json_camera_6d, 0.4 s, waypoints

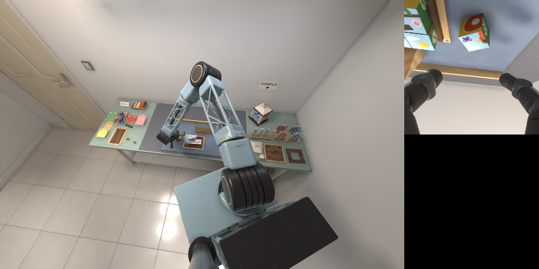R -219 -14 1218, 8 -11 99, -100 -4 8, 85, tips 0 -56 175, 30 125 157, 0 53 178, -30 121 160. Base. Head -22 57. Camera 1153, 0 -54 -84
{"arm": {"position": [-0.219, -0.014, 1.218], "rotation": [-0.031, 0.993, 0.114, -0.996, -0.040, 0.079], "gripper": 0.085, "thumb": [0.000, -0.056, 0.175], "index": [0.030, 0.125, 0.157], "middle": [0.000, 0.053, 0.178], "ring": [-0.030, 0.121, 0.160]}, "base": [0.000, 0.000, 0.000], "head": [-0.382, 0.999]}

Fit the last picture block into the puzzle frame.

{"arm": {"position": [-0.214, -0.011, 1.224], "rotation": [0.200, 0.974, 0.110, -0.971, 0.212, -0.112], "gripper": 0.086, "thumb": [0.000, -0.056, 0.175], "index": [0.030, 0.124, 0.156], "middle": [0.000, 0.053, 0.178], "ring": [-0.030, 0.125, 0.156]}, "base": [0.000, 0.000, 0.000], "head": [-0.381, 0.999]}
